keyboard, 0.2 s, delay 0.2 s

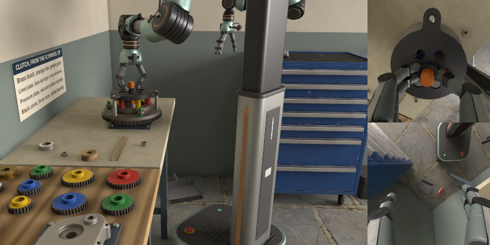R 227 227 1838, 0 100 0, -67 0 -74, 126, tips 0 -75 146, 12 74 147, -12 74 147. L -201 308 1322, -2 100 -1, 87 2 49, 32, tips 0 24 145, 12 -24 146, -12 -25 146. Base. Camera 455, 0 32 95, 100 -1 0

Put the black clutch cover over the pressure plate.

L> d1 f12 x15 thumb 0 8 9 index 0 -8 6 middle 0 -7 6
